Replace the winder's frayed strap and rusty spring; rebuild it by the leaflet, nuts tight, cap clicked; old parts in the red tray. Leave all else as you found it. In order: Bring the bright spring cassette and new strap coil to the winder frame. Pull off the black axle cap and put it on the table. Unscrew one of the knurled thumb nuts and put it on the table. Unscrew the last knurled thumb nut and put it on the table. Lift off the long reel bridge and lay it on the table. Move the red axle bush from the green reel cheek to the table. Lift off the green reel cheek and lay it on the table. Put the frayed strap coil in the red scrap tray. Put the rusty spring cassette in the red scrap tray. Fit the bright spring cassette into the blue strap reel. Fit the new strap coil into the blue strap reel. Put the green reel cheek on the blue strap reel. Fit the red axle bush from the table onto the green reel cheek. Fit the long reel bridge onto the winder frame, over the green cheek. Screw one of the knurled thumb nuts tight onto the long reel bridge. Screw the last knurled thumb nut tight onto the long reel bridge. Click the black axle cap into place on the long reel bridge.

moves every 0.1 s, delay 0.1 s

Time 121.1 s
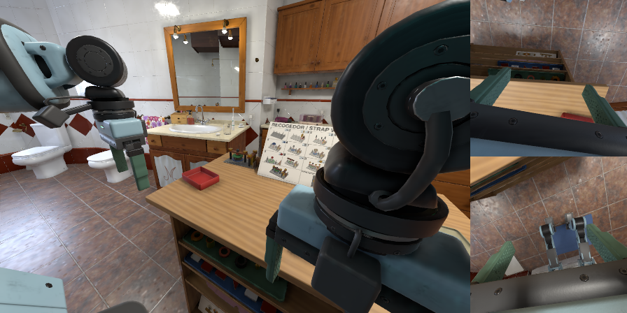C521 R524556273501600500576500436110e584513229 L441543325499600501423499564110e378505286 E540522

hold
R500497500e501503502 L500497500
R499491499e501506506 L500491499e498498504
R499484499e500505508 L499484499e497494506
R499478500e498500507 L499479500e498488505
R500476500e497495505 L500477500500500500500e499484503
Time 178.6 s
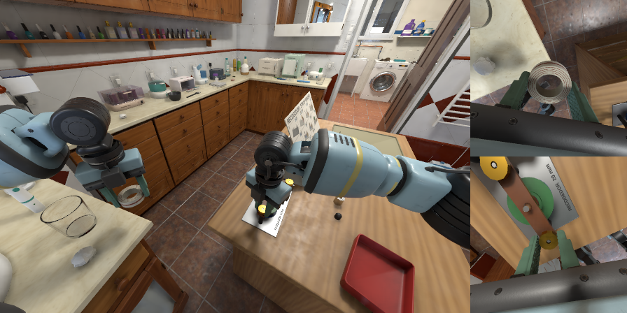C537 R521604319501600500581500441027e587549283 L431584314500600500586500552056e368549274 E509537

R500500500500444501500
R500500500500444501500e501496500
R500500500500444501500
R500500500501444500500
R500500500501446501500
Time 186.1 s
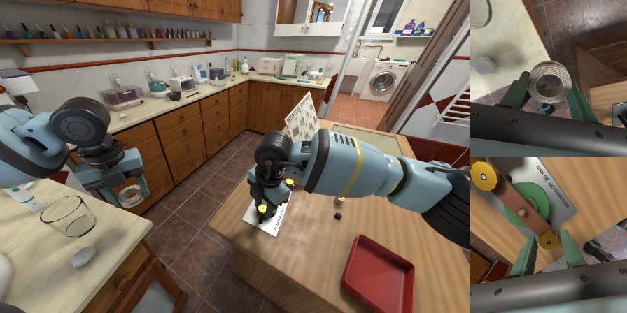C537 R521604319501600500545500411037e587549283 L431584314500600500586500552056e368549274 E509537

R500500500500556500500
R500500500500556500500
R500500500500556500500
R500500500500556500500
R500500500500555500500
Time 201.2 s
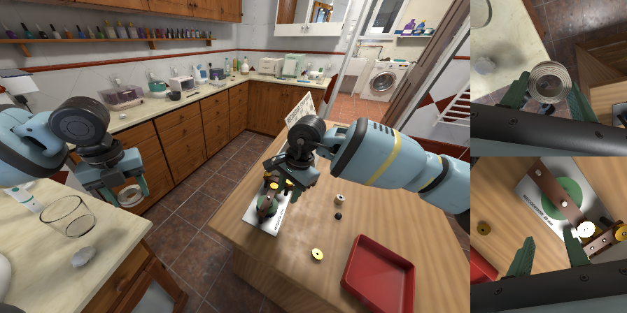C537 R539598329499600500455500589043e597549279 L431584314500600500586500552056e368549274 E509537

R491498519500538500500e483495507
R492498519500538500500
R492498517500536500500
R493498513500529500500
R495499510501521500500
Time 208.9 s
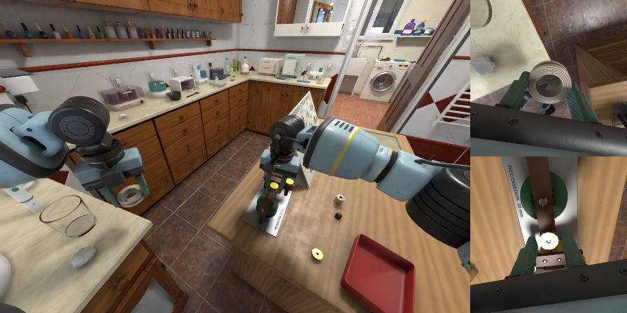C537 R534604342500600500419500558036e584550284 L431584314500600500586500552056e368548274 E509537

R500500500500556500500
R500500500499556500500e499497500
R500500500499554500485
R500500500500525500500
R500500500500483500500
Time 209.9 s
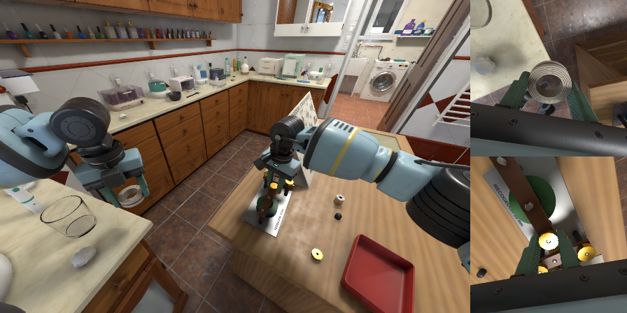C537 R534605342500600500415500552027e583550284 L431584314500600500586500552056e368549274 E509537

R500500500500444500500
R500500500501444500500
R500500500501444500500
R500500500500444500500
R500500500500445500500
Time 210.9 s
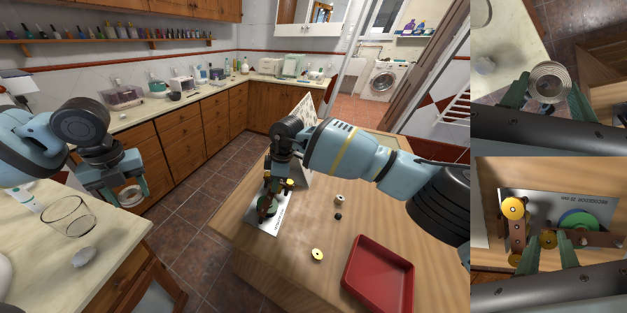C537 R534604342500600500491500400027e583550284 L431584314500600500586500552056e368549274 E509537

R501500500500445500500
R501500501501445500500
R501500501501444500500
R501500501500444500500
R501500501500444500500
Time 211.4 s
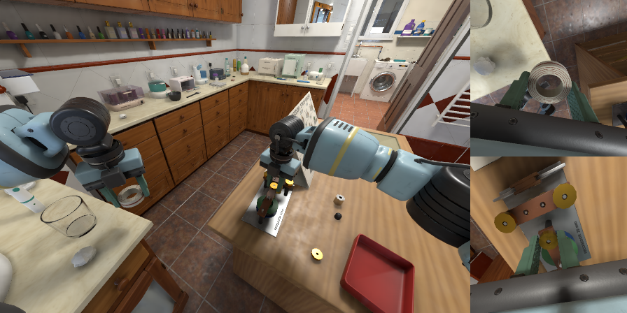C537 R534604342500600500583500444027e583550284 L431584314500600500586500552056e368549274 E509537

R500500501501444500500
R500500501501445500500
R500500501501445500500
R500500501500459500500
R500500501500482500500
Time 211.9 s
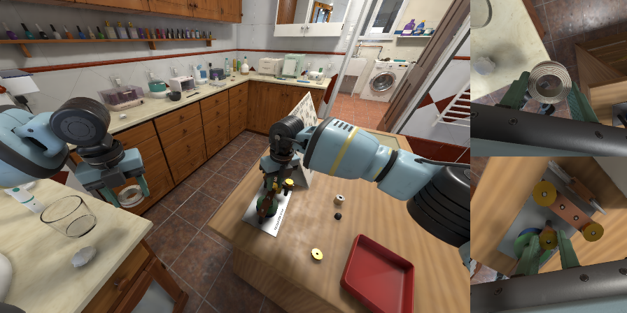C537 R534604342500600500591500542026e583549284 L431584314500600500586500552056e368549274 E509537

hold
hold
R500500501500519500510
R500500501500539500500e500497500
R500500500500550500500
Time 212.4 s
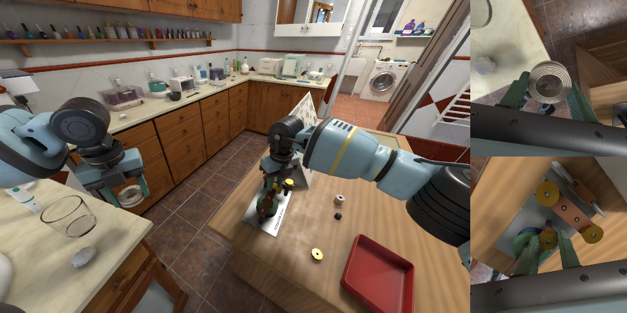C537 R534604342500600500595500532035e583549284 L431584314500600500586500552056e368549274 E509537

R500500499500555500500
R500500500500556500500
R500500500500556500500
R500500500500556500500
R500500500500555500500
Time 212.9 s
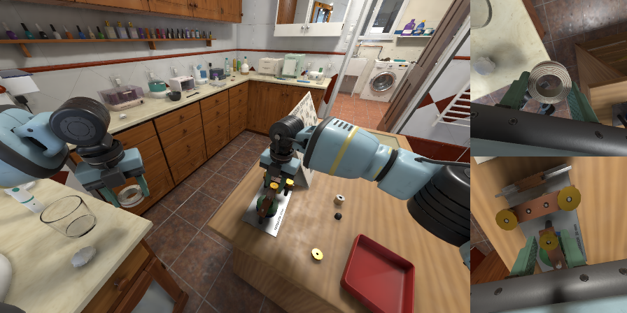C537 R534604342500600500575500434036e583549284 L431584314500600500586500552056e368549274 E509537

R500500500500555500500
R500500500500556500500
R500500500500556500500
R500500500500556500500
R500500500500556500500
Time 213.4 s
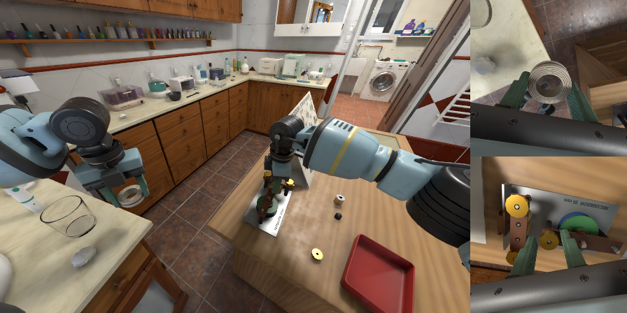C537 R534604342500600500479500402036e583550284 L431584314500600500586500552056e368549274 E509537

R500500500500555500500
R499500500500555500500e501498499
R499500500500556500500
R500500500500556500500
R500500500500556500500
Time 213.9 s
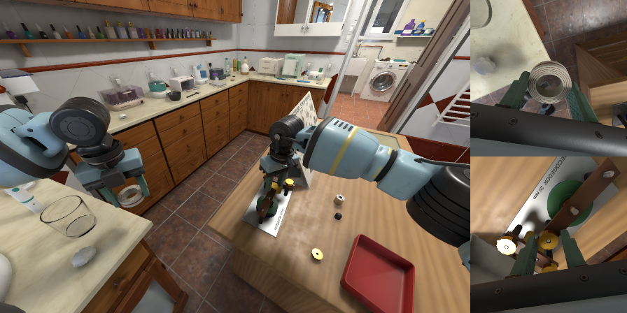C537 R534604342500600500402500481036e583550284 L431584314500600500586500552056e368549274 E509537

R501500500500556500500
R500500500500555500500
R500500500500555500500
R500500500500556500500
R500500500500556500500
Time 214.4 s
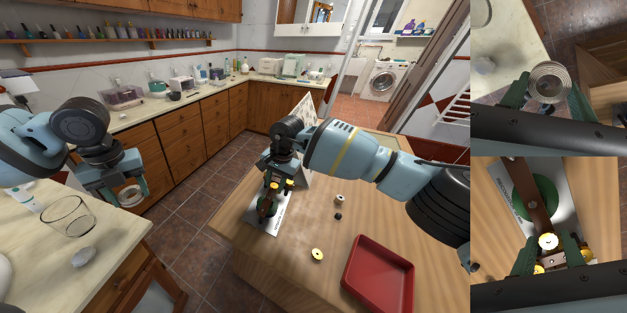C537 R534604342500600501436500577036e583550284 L431584314500600500586500552056e368549274 E509537

R500500500499556501500
R500500500499551501484
R500500500500516500500
R500500500500476499500e499496500
R500500500500454500500
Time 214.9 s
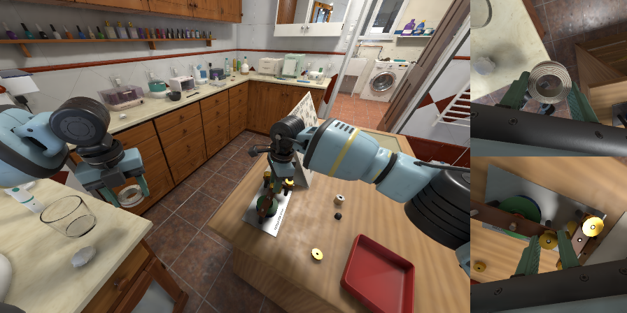C537 R534604342500600500485500599027e584551284 L431584314500600500586500552056e368549274 E509537

R500500500501447500500
R500500500501445500500
R500500500500444500490
R500500500500444500500
R500500500500444500500
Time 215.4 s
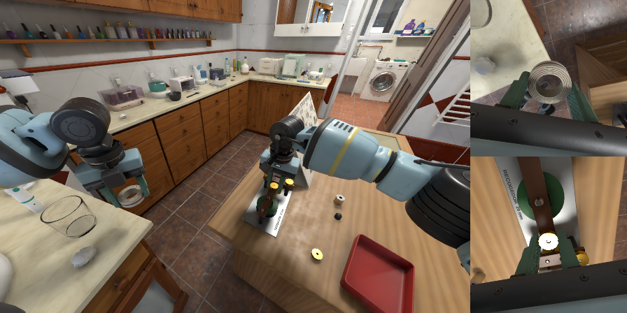C537 R534604342500600500408500539026e583550284 L431584314500600500586500552056e368549274 E509537

R500500500500444500500
R500500500500444500500
R500500500500445500500
R500500500500445500500
R501500500501444500500
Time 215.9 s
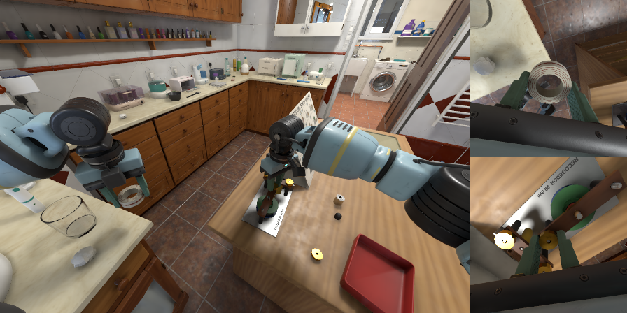C537 R534604342500600500421500438026e583550284 L431584314500600500586500552056e368549274 E509537

R501500500501444501500
R501500500500444500500
R501500500500444500500
R501500500500445500500
R501500500501445500500
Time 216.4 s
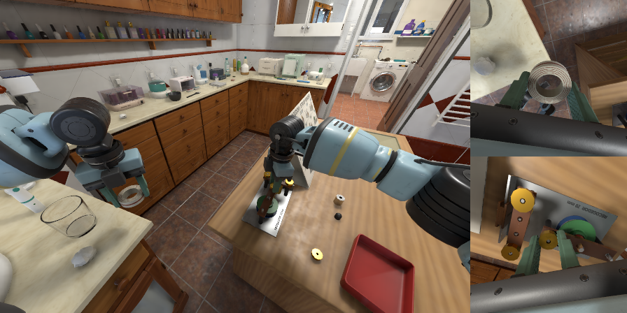C537 R534604342500600500527500404026e583550284 L431584314500600500586500552056e368549274 E509537

R501500501501444500500
R501500501501444500500
R501500501501444500500
R501500501501444500500
R501500501501445500500
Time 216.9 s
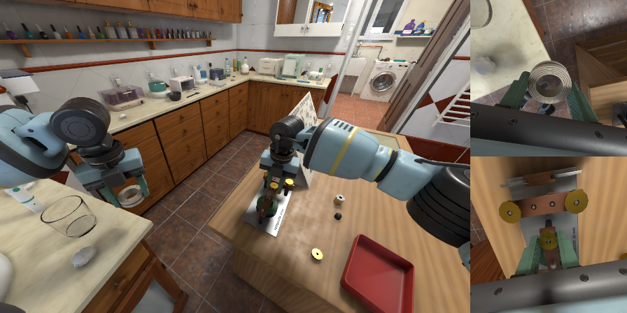C537 R534604342500600500597500477026e584550284 L431584314500600500586500552056e368549274 E509537

R500500501501445500500
R500500501500446500500
R500500501500463500500
R500500501501486500500
hold
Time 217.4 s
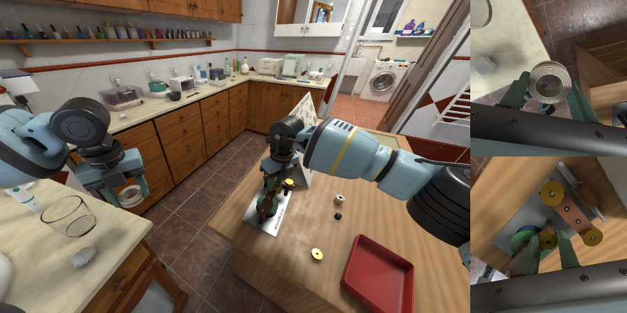C537 R534604342500600500587500550026e583549284 L431584314500600500586500552056e368549274 E509537

R500500501500500500500
hold
R500500501500502500510
R500500501500516500500
R500500501500535500500e499496501
R500500500500547500500
